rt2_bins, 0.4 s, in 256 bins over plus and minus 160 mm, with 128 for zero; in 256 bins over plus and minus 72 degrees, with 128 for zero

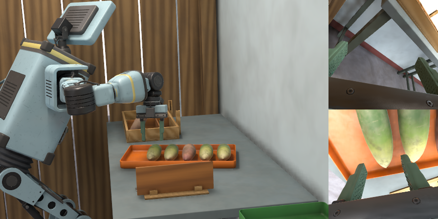R 264 -545 96, -10 -13 -99, 79 -61 0, 56. L 199 264 -6, 77 -58 -27, -36 -74 56, 110. Base. Camera -596 -2115 585, 49 84 -21, 86 -51 -5

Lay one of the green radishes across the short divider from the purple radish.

0 121 121 120 127 129 127 125 128 128 128 128 128 128 0 128 128 128
